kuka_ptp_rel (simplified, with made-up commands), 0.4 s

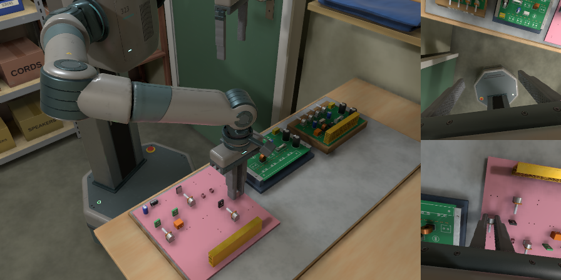R joints 102 47 -115 93 -82 74 65, 645 -336 38, 0 0 -100, -38 -93 0, 16. L joints 109 17 -82 109 -68 96 -85, 472 -2 265, 0 0 -100, 0 -100 0, 128. Torso joints 598. Base. Camera 910 -940 753, -37 67 -64, 88 47 -2

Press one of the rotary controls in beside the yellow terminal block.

R: PTP_REL {A1 0.65, A2 -0.13, A3 -0.78, A4 0.15, A5 0.44, A6 -0.33, A7 0.03}
R: GRIP(0.0)
